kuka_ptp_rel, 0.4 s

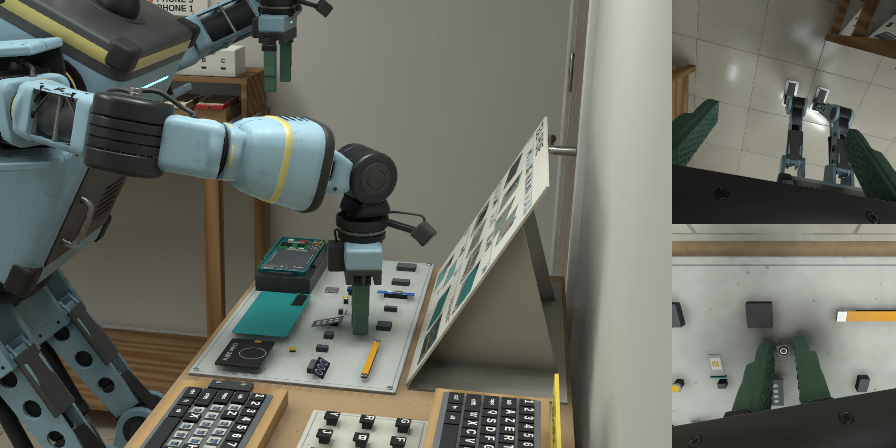R joints 123 47 -108 85 -85 77 24, 571 -325 870, 0 0 -100, 21 -98 0, 19. L joints 140 57 -77 131 122 -105 80, 329 231 1105, 0 0 -100, 0 -100 0, 110. Torso joints 401. Base. Camera 757 -1616 1405, -16 94 -29, 98 17 1

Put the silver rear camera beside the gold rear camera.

R: GRIP(7.1)
